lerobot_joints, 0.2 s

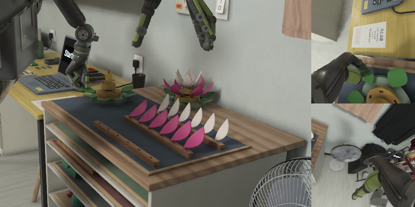R joints 80 79 -43 114 -98 93 -149, 420 -380 387, 0 -1 -100, 100 0 0, 96, tips 15 -12 123, 21 106 124, 4 106 125, -13 107 122, -28 104 102. L joints 7 112 -63 110 94 -43 162, 191 556 50, 40 -17 -90, 84 -34 43, 0, tips 14 -42 123, 24 -53 126, 6 -53 126, -10 -42 56, -22 -42 51. Torso joints 455. Base. Camera 334 -1086 493, 9 95 -29, 100 -8 4
{"right_j1.pos": 79.7, "right_j2.pos": 78.8, "right_j3.pos": -43.3, "right_j4.pos": 113.9, "right_j5.pos": -97.9, "right_j6.pos": 93.3, "right_j7.pos": -149.0, "right_grip.pos": 100, "right_thumb_x.pos": 14.9, "right_thumb_y.pos": -12.0, "right_thumb_z.pos": 123.1, "right_index_x.pos": 21.1, "right_index_y.pos": 105.6, "right_index_z.pos": 124.2, "right_middle_x.pos": 3.9, "right_middle_y.pos": 106.3, "right_middle_z.pos": 125.3, "right_ring_x.pos": -12.5, "right_ring_y.pos": 106.7, "right_ring_z.pos": 121.6, "right_little_x.pos": -28.2, "right_little_y.pos": 104.4, "right_little_z.pos": 102.2, "left_j1.pos": 6.9, "left_j2.pos": 112.2, "left_j3.pos": -62.9, "left_j4.pos": 109.9, "left_j5.pos": 94.0, "left_j6.pos": -43.2, "left_j7.pos": 162.4, "left_grip.pos": 0, "left_thumb_x.pos": 14.2, "left_thumb_y.pos": -41.6, "left_thumb_z.pos": 122.6, "left_index_x.pos": 24.4, "left_index_y.pos": -53.2, "left_index_z.pos": 125.7, "left_middle_x.pos": 5.7, "left_middle_y.pos": -53.2, "left_middle_z.pos": 126.0, "left_ring_x.pos": -10.5, "left_ring_y.pos": -42.5, "left_ring_z.pos": 56.2, "left_little_x.pos": -21.9, "left_little_y.pos": -41.7, "left_little_z.pos": 51.0, "t1.pos": 454.9, "forward.pos": 0.0, "left.pos": 0.0, "turn_left.pos": 0.0}

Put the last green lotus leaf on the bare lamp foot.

{"right_j1.pos": 79.8, "right_j2.pos": 78.7, "right_j3.pos": -43.3, "right_j4.pos": 113.8, "right_j5.pos": -97.9, "right_j6.pos": 93.4, "right_j7.pos": -148.9, "right_grip.pos": 100, "right_thumb_x.pos": 14.9, "right_thumb_y.pos": -12.0, "right_thumb_z.pos": 123.1, "right_index_x.pos": 21.1, "right_index_y.pos": 105.6, "right_index_z.pos": 124.3, "right_middle_x.pos": 3.9, "right_middle_y.pos": 106.3, "right_middle_z.pos": 125.3, "right_ring_x.pos": -12.6, "right_ring_y.pos": 106.7, "right_ring_z.pos": 121.6, "right_little_x.pos": -28.2, "right_little_y.pos": 104.3, "right_little_z.pos": 102.2, "left_j1.pos": 6.5, "left_j2.pos": 111.5, "left_j3.pos": -62.2, "left_j4.pos": 109.7, "left_j5.pos": 93.4, "left_j6.pos": -44.3, "left_j7.pos": 163.1, "left_grip.pos": 0, "left_thumb_x.pos": 13.7, "left_thumb_y.pos": -40.6, "left_thumb_z.pos": 122.6, "left_index_x.pos": 24.0, "left_index_y.pos": -54.4, "left_index_z.pos": 125.7, "left_middle_x.pos": 5.6, "left_middle_y.pos": -53.8, "left_middle_z.pos": 126.0, "left_ring_x.pos": -10.2, "left_ring_y.pos": -42.3, "left_ring_z.pos": 56.2, "left_little_x.pos": -21.5, "left_little_y.pos": -41.7, "left_little_z.pos": 50.9, "t1.pos": 454.6, "forward.pos": -0.1, "left.pos": 0.0, "turn_left.pos": 0.0}
